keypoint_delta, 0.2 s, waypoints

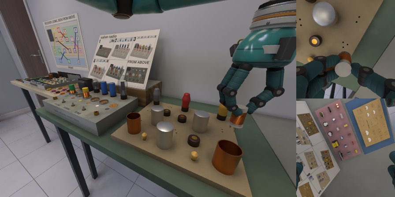R 383 -97 -241, 0 100 1, -66 -1 75, 126, tips 0 -75 146, 12 74 147, -12 74 147. L 208 112 213, 1 100 0, 100 -1 -7, 13, tips 0 14 143, 12 -16 145, -12 -16 145. Base. Head 49 23. Camera 236, 0 39 92, 100 0 0

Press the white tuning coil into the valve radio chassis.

R500500500 L480490510487500502513500498t500474486i500523490m500522490
